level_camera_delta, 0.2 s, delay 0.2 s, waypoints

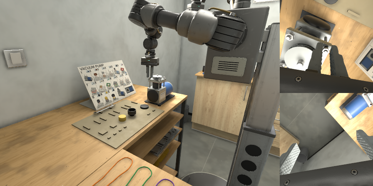R 376 -88 1179, -1 100 0, -91 -1 -41, 110. L 66 245 1028, 0 100 0, -90 0 43, 15. Base. Camera 444, 0 34 94, 100 0 0

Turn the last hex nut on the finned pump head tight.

R500500500500499500500 L503506501500432500500 B500500499
